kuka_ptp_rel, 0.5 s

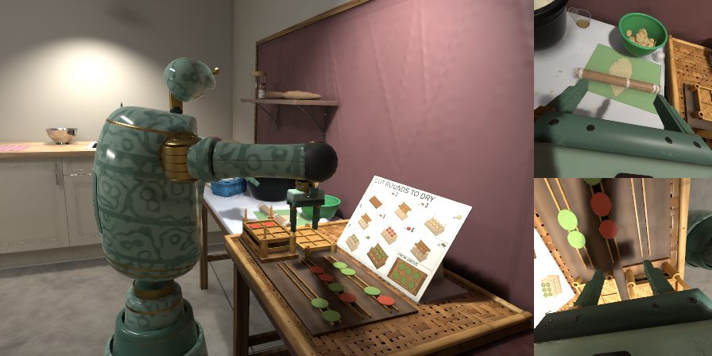R joints 103 37 -102 110 -119 97 132, 455 -148 174, -1 -1 -100, -100 -1 1, 66. L joints 39 98 -52 135 38 -50 -90, 461 403 204, 77 4 -64, 5 -100 -1, 110. Torso joints 290. Base. Camera -45 -1102 563, 35 91 -21, 93 -35 3

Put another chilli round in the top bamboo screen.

R: PTP_REL {A1 -8.05, A2 4.14, A3 -4.47, A4 -7.23, A5 -2.37, A6 -10.41, A7 -4.92}
L: PTP_REL {A1 0.02, A2 0.11, A3 -0.01, A4 0.05, A5 -0.02, A6 0.08, A7 0.04}
